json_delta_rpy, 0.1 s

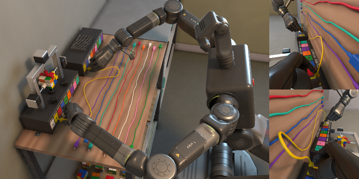R 724 -48 46, 76 1 -65, 0 100 2, 2, tips 15 35 124, 16 58 125, 7 45 63, -10 43 56, -22 42 51. L 723 288 45, 76 -1 -64, -1 100 -2, 2, tips 15 -34 124, 16 -58 125, 7 -45 63, -10 -43 56, -22 -41 51. Base. Camera 275 922 930, 16 -69 -70, -97 -23 0

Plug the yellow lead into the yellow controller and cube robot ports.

{"right": {"grip": 0.01, "index": {"index_x": 0.0, "index_y": 1.0, "index_z": 0.5}, "middle": {"middle_x": 0.1, "middle_y": 0.2, "middle_z": 1.6}, "ring": {"ring_x": 0.1, "ring_y": -1.2, "ring_z": 1.7}, "little": {"little_x": 0.6, "little_y": -0.9, "little_z": 1.1}}, "left": {"position": {"x": 0.3, "y": 0.4, "z": 0.3}, "grip": 0.00, "middle": {"middle_x": 0.0, "middle_y": 0.1, "middle_z": 1.1}, "ring": {"ring_x": 0.1, "ring_y": 1.1, "ring_z": 1.5}}}
